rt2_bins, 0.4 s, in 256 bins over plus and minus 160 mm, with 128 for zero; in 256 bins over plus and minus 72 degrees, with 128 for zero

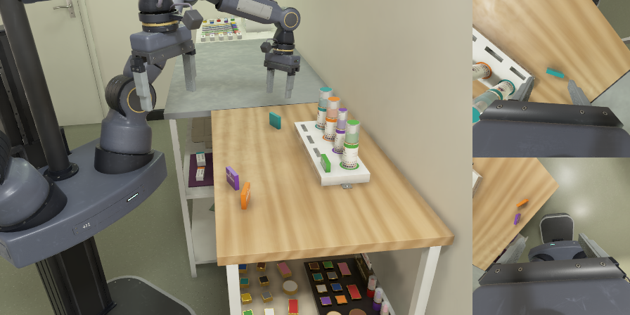R 373 56 309, 0 0 -100, 0 -100 0, 110. L 284 610 125, -3 -15 -99, -98 21 0, 70. Base. Camera 920 -453 564, -54 69 -48, 81 59 -5

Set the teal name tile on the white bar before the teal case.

0 128 128 128 128 128 128 0 120 127 91 127 128 112 93 128 128 128
